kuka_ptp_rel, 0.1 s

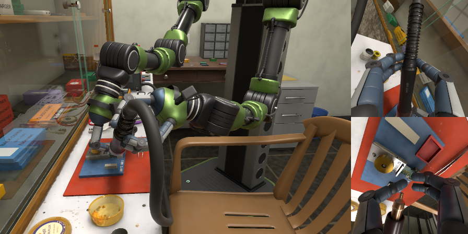R joints -33 51 51 -6 -64 -154, 678 191 30, -10 15 -98, -98 -21 7, 6, tips 0 -12 130, 12 11 131, -12 11 131. L joints 18 9 99 101 -35 45, 730 351 163, 98 17 -13, 21 -66 72, 20, tips 0 19 145, 12 -17 145, -12 -19 145. Torso joints 443. Base. Camera 891 711 348, -56 -74 -38, -80 60 2

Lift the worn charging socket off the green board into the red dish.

R: PTP_REL {A1 -0.04, A2 0.10, A3 -0.48, A4 -0.04, A5 0.37, A6 0.08}
R: GRIP(6.6)
L: GRIP(5.6)
